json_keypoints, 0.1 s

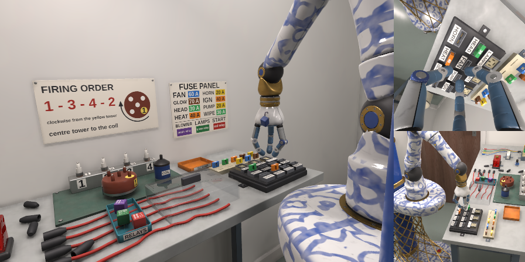R 415 25 101, 5 0 -100, 94 34 4, 24, tips 0 -22 146, 16 10 146, -16 10 146. Base. Camera -212 417 304, 96 -24 -17, -25 -97 -6
{"arm": {"points": [410.0, 24.9, 220.4, 394.6, 17.6, 99.6, 436.2, 32.6, 101.5], "thumb": [0.0, -22.4, 146.2], "index": [16.3, 10.3, 146.4], "middle": [-15.7, 10.0, 146.4]}, "base": [0.0, 0.0, 0.000]}

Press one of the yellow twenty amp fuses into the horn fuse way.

{"arm": {"points": [465.6, 37.6, 224.3, 448.5, 30.0, 103.7, 489.8, 45.0, 105.0], "thumb": [0.0, -19.9, 146.9], "index": [17.3, 10.2, 146.8], "middle": [-16.7, 10.4, 146.7]}}
